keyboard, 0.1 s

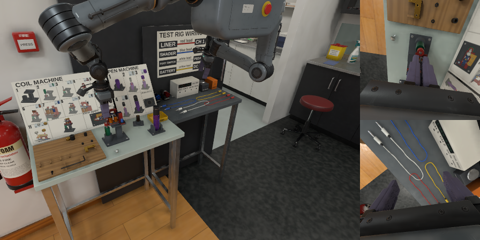R 166 425 1307, -17 98 11, -17 -14 97, 94. L -319 488 839, 0 100 0, -56 0 83, 8. Base. Camera 1523, 2 51 86, 100 -5 0

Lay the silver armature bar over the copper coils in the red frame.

L> d1 f1 x8
